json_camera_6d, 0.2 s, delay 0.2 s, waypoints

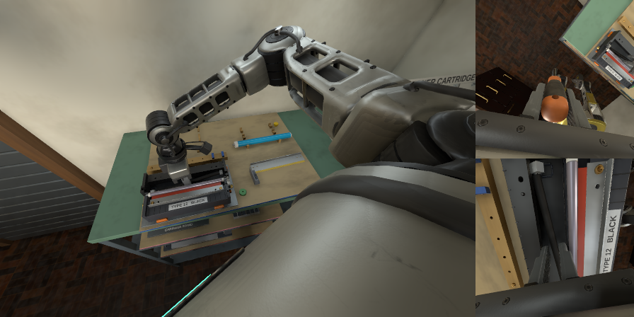R -164 66 507, 0 63 78, 37 72 -58, 16. L -378 75 104, 0 63 78, 79 -48 39, 33. Base. Head -38 51. Camera 498, 0 -63 -78
{"right": {"position": [-0.164, 0.066, 0.507], "rotation": [0.928, -0.290, 0.235, 0.374, 0.724, -0.580], "gripper": 0.016}, "left": {"position": [-0.378, 0.075, 0.104], "rotation": [-0.614, -0.613, 0.497, 0.789, -0.477, 0.387], "gripper": 0.033}, "base": [0.000, 0.000, 0.000], "head": [-0.656, 0.894]}

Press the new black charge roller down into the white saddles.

{"right": {"position": [-0.164, 0.072, 0.515], "rotation": [0.931, -0.284, 0.230, 0.365, 0.727, -0.582], "gripper": 0.016}, "left": {"position": [-0.378, 0.075, 0.104], "rotation": [-0.601, -0.620, 0.504, 0.799, -0.467, 0.378], "gripper": 0.000}, "base": [0.000, 0.000, 0.000], "head": [-0.647, 0.892]}
